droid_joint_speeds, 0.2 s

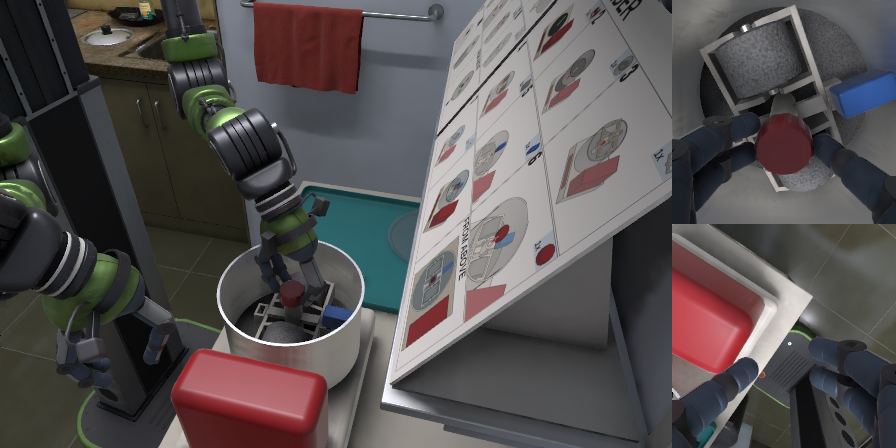R joints 38 -4 127 43 -110 118, 386 -367 1082, 0 0 -100, -71 -71 0, 35, tips 0 -27 145, 12 25 146, -12 25 146. L joints -45 16 91 -17 -71 -155, 484 -138 1011, -1 1 -100, 94 -35 -1, 36, tips 0 28 146, 12 -25 147, -12 -25 147. Torso joints 784. Base. Camera 729 -591 1556, -28 72 -63, 93 36 0

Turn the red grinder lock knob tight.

[0.00, 0.01, -0.02, 0.00, 0.00, 0.00, 0.72, 0.000, 0.000, 0.000, 0.000, 0.000, 0.000, 0.000, 0.000, 0.000, -0.21, 0.24, -0.35, -1.08, -0.78, 1.98, 0.65, 0.000, 0.014, -0.002, 0.000, -0.016, -0.002, 0.000, -0.008, -0.002, 0.000, 0.000, 0.000, 0.00]
